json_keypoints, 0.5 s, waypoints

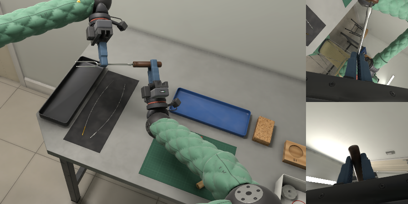R 836 -467 251, 83 29 48, 37 36 -85, 18. L 770 -318 287, -82 -28 -50, -39 -37 84, 5. Camera 55 -527 1018, 63 3 -78, 16 -98 9
{"right": {"points": [736.5, -501.4, 193.4, 828.8, -473.9, 267.6, 843.0, -460.0, 234.7]}, "left": {"points": [867.7, -284.5, 347.4, 764.9, -323.0, 297.4, 774.5, -313.9, 276.6]}}

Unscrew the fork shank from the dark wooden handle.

{"right": {"points": [736.4, -500.5, 192.7, 831.5, -469.1, 259.5, 839.0, -461.7, 242.4]}, "left": {"points": [869.2, -263.6, 243.9, 773.7, -319.5, 291.6, 766.3, -318.9, 273.1]}}
